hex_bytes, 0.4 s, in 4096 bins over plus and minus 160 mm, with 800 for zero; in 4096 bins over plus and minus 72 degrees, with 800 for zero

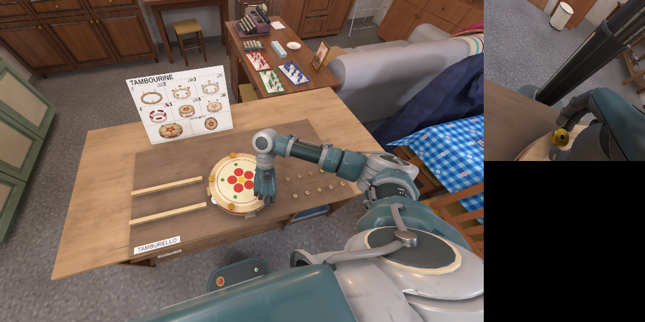R 94 645 258, 0 100 0, 3 0 -100, 29, tips 15 25 124, 23 69 125, 6 69 125, -10 40 66, -21 39 59. Base. Camera 722, 0 84 54, 100 0 0

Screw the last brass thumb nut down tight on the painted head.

7F97F57F57FD7FE820D038028337F68007CA8018007CE801800800800800800800800800800
